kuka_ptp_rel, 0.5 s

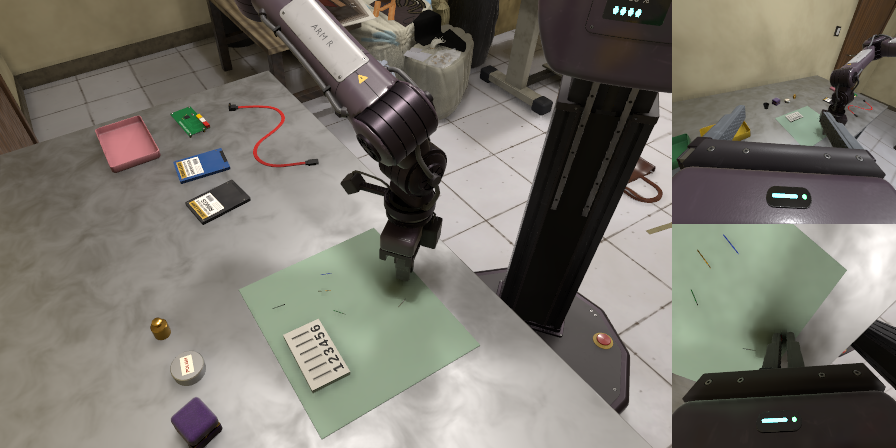R joints 69 65 -100 124 -71 -23 56, 319 -239 14, 0 0 -100, -100 1 0, 8. L joints 23 64 -21 118 -39 28 -117, 482 98 324, 25 -95 -18, -96 -26 2, 110. Torso joints 743. Camera 815 -111 624, -64 -31 -71, -39 92 -5

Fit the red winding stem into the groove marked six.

R: PTP_REL {A1 -0.24, A2 2.26, A3 -1.27, A4 2.45, A5 1.41, A6 -1.43, A7 -21.02}
R: GRIP(8.8)
L: PTP_REL {A1 -0.02, A2 0.05, A3 0.07, A4 0.07, A5 0.02, A6 0.01, A7 0.08}
